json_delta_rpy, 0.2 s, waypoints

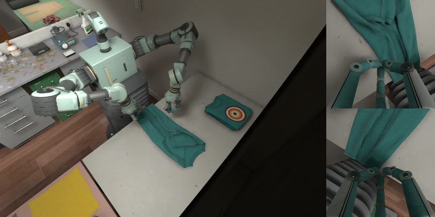R 361 -87 103, 0 22 -98, 0 -98 -22, 13, tips 0 -14 147, 12 7 146, -12 7 147. L 484 80 105, 0 -21 -98, 1 -98 21, 4, tips 0 11 144, 8 -5 143, -9 -5 144. Base. Camera 933 -335 901, -48 39 -78, 68 73 -6

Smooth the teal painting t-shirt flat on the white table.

{"right": {"position": {"x": -1.4, "y": 6.2, "z": -7.9}, "rotation": {"roll": 2.9, "pitch": 0.1, "yaw": 0.0}, "grip": 0.10, "thumb": {"thumb_x": 0.0, "thumb_y": -0.8, "thumb_z": 0.4}, "index": {"index_x": 1.2, "index_y": 0.4, "index_z": 0.6}, "middle": {"middle_x": -0.1, "middle_y": -0.1, "middle_z": 0.5}}, "left": {"position": {"x": -41.6, "y": -0.7, "z": -8.0}, "rotation": {"roll": -2.9, "pitch": 0.0, "yaw": 0.0}, "grip": 0.08, "thumb": {"thumb_x": 0.0, "thumb_y": 4.0, "thumb_z": 2.0}, "index": {"index_x": 5.0, "index_y": -3.0, "index_z": 3.0}, "middle": {"middle_x": -4.0, "middle_y": -3.0, "middle_z": 3.0}}, "base": {"forward": -0.1, "left": -0.1, "turn_left": 0.0}}
